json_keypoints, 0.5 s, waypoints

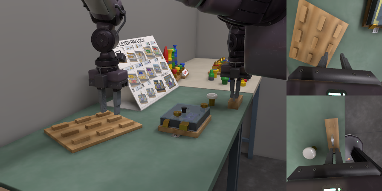R 348 -224 903, 0 0 -100, -92 -38 0, 7. L 446 296 943, 0 -1 -100, -93 -37 1, 39. Base. Camera -214 708 1208, 74 -61 -28, -64 -77 -2
{"right": {"points": [347.1, -223.9, 1023.1, 360.1, -218.9, 903.1, 335.2, -229.2, 903.0]}, "left": {"points": [446.3, 296.8, 1063.0, 418.6, 285.1, 943.2, 473.4, 307.0, 942.9]}, "base": [0.0, 0.0, 0.000]}

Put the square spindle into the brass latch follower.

{"right": {"points": [347.2, -222.7, 1054.0, 357.3, -219.0, 934.0, 338.5, -226.8, 933.9]}, "left": {"points": [446.2, 296.8, 1063.1, 418.5, 285.1, 943.3, 473.2, 307.0, 943.0]}, "base": [-0.1, 0.0, 0.000]}
